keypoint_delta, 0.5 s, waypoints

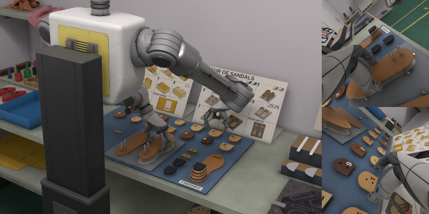R 288 939 1880, 0 100 0, -84 0 54, 78, tips 11 4 134, 25 98 135, 6 98 135, -11 43 72. L 3 936 1685, 0 100 0, -85 0 53, 58, tips 12 -13 134, 26 -85 136, 7 -89 135, -11 -47 60. Base. Camera 989, 1 41 91, 100 -3 0

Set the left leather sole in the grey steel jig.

R500500500497500502504500497t500500500i500500500m500500500r500500500 L499500501512499492487499507t501463491i498520497m499518496r500500500 B500500500
